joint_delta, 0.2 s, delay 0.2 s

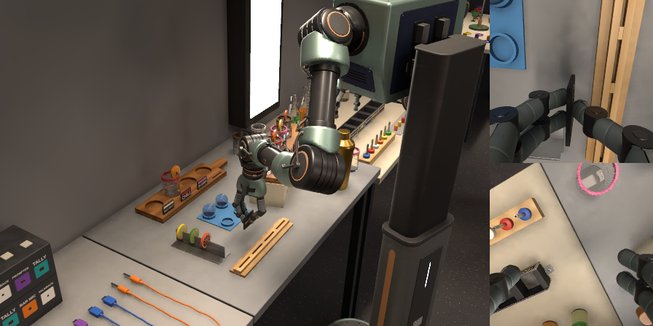R joints 7 11 106 12 -112 -82, 441 -289 191, 0 0 -100, 8 100 0, 90, tips 0 -57 146, 12 51 147, -12 51 147. L joints -40 30 122 19 -76 36, 227 336 88, 7 4 -100, -94 -35 -7, 0, tips 0 8 145, 12 -9 146, -12 -9 146. Torso joints 943. Base. Camera -772 1127 970, 69 -54 -48, -61 -79 0

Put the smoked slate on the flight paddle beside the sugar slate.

R357429569424568526481t500511501i500488500m500488500 L710340418396343391500t500493497i500504498m500505498 B500500500
